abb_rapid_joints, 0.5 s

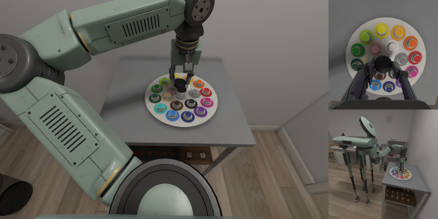R joints -58 112 68 119 67 95 111, 624 -53 887, 12 1 -99, 4 -100 -1, 45. Torso joints 504. Base. Head 1 53. Camera 230 1 1225, 60 1 -80, 2 -100 0
MoveAbsJ [-57.8,112.2,68.1,118.9,66.7,94.7,111.2], vmax, fine, tool0;
g_MoveTo 45.1;
Set_torso [503.7];
Set_base [0.0,0.0,0.0];
Set_head [0.9,53.0];

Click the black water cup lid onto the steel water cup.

MoveAbsJ [-56.5,109.8,67.2,121.0,67.7,95.9,108.1], vmax, fine, tool0;
g_MoveTo 35.9;
Set_base [0.0,0.1,0.0];
Set_head [0.8,53.0];
